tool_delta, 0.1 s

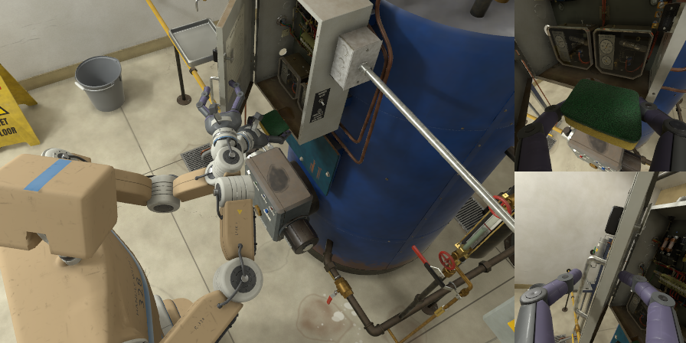R -73 830 824, -13 -7 99, 96 -26 11, 50, tips 0 -33 146, 0 33 147. L 82 1038 878, 57 39 73, 79 0 -62, 81, tips 0 53 146, 0 -45 147. Camera 1512, 3 83 56, 100 -3 0

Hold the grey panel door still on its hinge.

R500500500500500500501t500499499i500500500 L500500500500500500485t500497500i500506500
